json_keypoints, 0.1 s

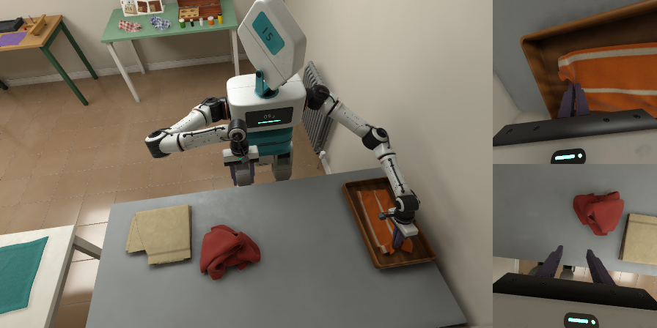R 373 -143 297, 17 1 -98, 0 -100 -1, 60. L 637 503 34, 31 14 -94, -95 2 -31, 5. Base. Camera 886 -160 1143, -58 4 -82, 12 99 -4
{"right": {"points": [352.5, -144.1, 415.3, 373.4, -103.5, 297.4, 373.3, -183.3, 296.9]}, "left": {"points": [600.3, 487.2, 147.3, 625.5, 503.6, 30.4, 649.3, 503.2, 38.2]}, "base": [0.0, 0.0, 0.000]}

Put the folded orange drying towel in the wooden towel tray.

{"right": {"points": [352.4, -144.1, 415.4, 373.3, -103.4, 297.5, 373.2, -183.2, 297.0]}, "left": {"points": [604.5, 486.0, 147.7, 623.5, 503.6, 28.9, 660.5, 502.8, 41.1]}, "base": [-0.2, 0.0, 0.000]}
